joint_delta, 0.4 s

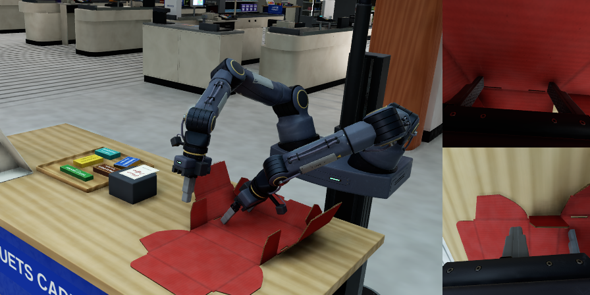R joints 6 65 27 50 -51 66 -62, 695 -172 110, 20 -2 -98, -98 9 -20, 0. L joints 5 76 36 76 -33 37 -62, 524 -105 18, -5 -58 -81, 100 -9 0, 110. Torso joints 530. Base. Camera 1685 635 702, -77 -54 -32, -59 81 5

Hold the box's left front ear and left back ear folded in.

R511522495515484465514500 L498506494498496497500501 B500500500
